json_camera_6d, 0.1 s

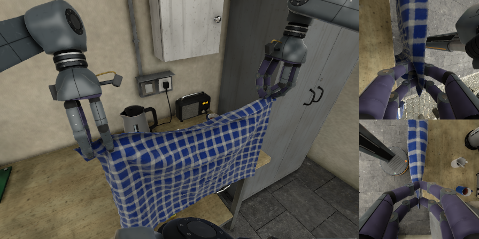R 305 -91 609, -16 86 49, -45 -50 74, 0, tips 22 -5 176, 22 7 177, -22 9 176, -22 -10 177. L -187 64 412, 21 96 20, 41 10 -91, 0, tips 22 6 177, 22 -13 176, -22 -8 176, -22 5 177. Camera 748, -2 -82 -57
{"right": {"position": [0.305, -0.091, 0.609], "rotation": [-0.878, 0.101, -0.467, -0.450, -0.503, 0.738], "gripper": 0.000, "thumb": [0.022, -0.005, 0.176], "index": [0.022, 0.007, 0.177], "middle": [-0.022, 0.009, 0.176], "ring": [-0.022, -0.010, 0.177]}, "left": {"position": [-0.187, 0.064, 0.412], "rotation": [0.889, -0.276, 0.366, 0.405, 0.101, -0.909], "gripper": 0.000, "thumb": [0.022, 0.006, 0.177], "index": [0.022, -0.013, 0.176], "middle": [-0.022, -0.008, 0.176], "ring": [-0.022, 0.005, 0.177]}}

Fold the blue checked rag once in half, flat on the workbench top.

{"right": {"position": [0.305, -0.091, 0.609], "rotation": [-0.878, 0.101, -0.467, -0.450, -0.503, 0.738], "gripper": 0.000, "thumb": [0.022, 0.029, 0.154], "index": [0.022, -0.043, 0.140], "middle": [-0.022, -0.039, 0.142], "ring": [-0.022, 0.038, 0.143]}, "left": {"position": [-0.187, 0.064, 0.412], "rotation": [0.889, -0.276, 0.365, 0.404, 0.100, -0.909], "gripper": 0.000, "thumb": [0.022, -0.030, 0.153], "index": [0.022, 0.036, 0.143], "middle": [-0.022, 0.039, 0.141], "ring": [-0.022, -0.043, 0.141]}}
